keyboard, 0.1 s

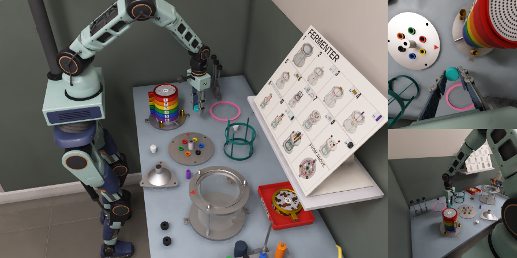R 16 965 1226, -1 100 -2, -56 1 83, 34. Base. Camera 1065, 0 67 75, 100 0 0

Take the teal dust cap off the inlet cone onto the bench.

> d6 f12 s2 q1 x34
